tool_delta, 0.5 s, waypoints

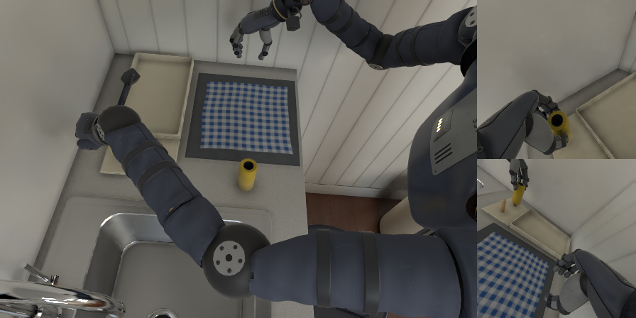R 74 588 709, 0 100 0, -99 -1 13, 45, tips 15 17 124, 21 77 125, 4 78 125, -12 78 122, -27 80 109. L -260 623 446, 8 92 38, 98 0 -21, 38, tips 15 -18 124, 21 -72 126, 4 -72 126, -12 -65 122, -28 -67 109. Base. Camera 742, 6 85 53, 100 -7 0

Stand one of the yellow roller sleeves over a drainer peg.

R500500500500500500501t500500500i500500500m500499500r500499500 L491500522500500500485t500494499i500503500m500502500r500499500l500499500 B500500500
